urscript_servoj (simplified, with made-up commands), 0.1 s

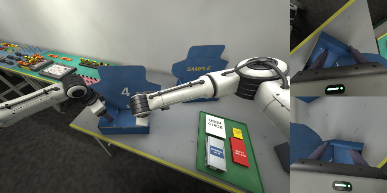R joints 88 9 -110 102 55 -80 19, 481 -7 74, 48 -8 -87, -87 10 -49, 90. L joints 59 50 -69 112 61 -82 10, 479 207 80, 26 -7 -96, 72 68 14, 90. Torso joints 393. Base. Head 0 47. Camera 148 0 562, 68 0 -73, -1 -100 0
right: servoj([1.5353, 0.1552, -1.9157, 1.7760, 0.9550, -1.3879, 0.3288])
right: rq_move(76)
left: servoj([1.0287, 0.8756, -1.1959, 1.9501, 1.0587, -1.4392, 0.1698])
left: rq_move(76)
set_torso([0.393])
set_base([0.000, 0.000, 0.0000])
set_head([-0.0055, 0.8202])

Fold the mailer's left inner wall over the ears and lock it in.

right: servoj([1.5229, 0.1629, -1.9132, 1.7497, 0.9808, -1.3609, 0.2956])
right: rq_move(77)
left: servoj([1.0458, 0.8363, -1.2652, 2.0145, 0.8936, -1.5163, 0.2144])
set_base([0.000, 0.000, -0.0002])
